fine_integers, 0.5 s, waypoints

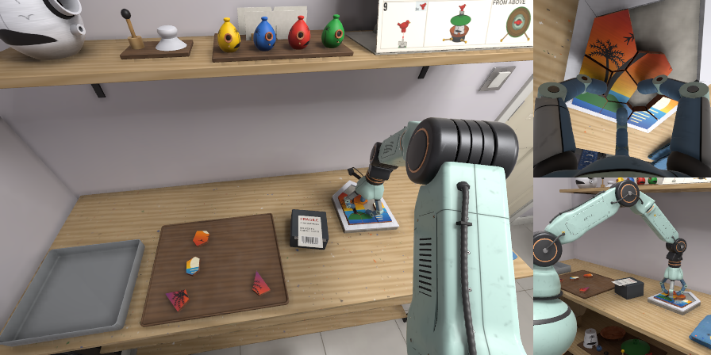R 519 -226 38, 0 0 -100, -9 -100 0, 47, tips 0 -31 133, 27 16 133, -27 15 133. Base. Head -8 45. Camera 54 199 717, 70 -10 -71, -14 -99 0
51920,-22588,3785,-31354,1418,2,4682,0,-3139,13252,2745,1556,13298,-2727,1533,13311,0,0,0,-1390,7862

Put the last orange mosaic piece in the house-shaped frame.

51684,-17989,9704,-31356,1420,-3,5530,0,-3499,13662,3130,1769,13787,-3120,1839,13708,-6,-3,0,-1395,7862
